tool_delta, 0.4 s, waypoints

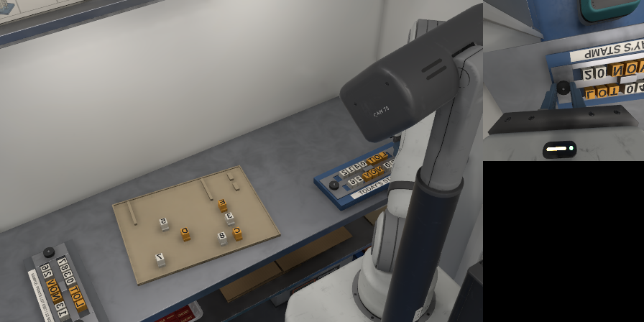R 424 1114 1211, 0 100 0, -90 0 -43, 25. Base. Camera 1159, -3 68 73, 100 4 0

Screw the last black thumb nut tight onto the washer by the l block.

R501501500500499603475 B500500500
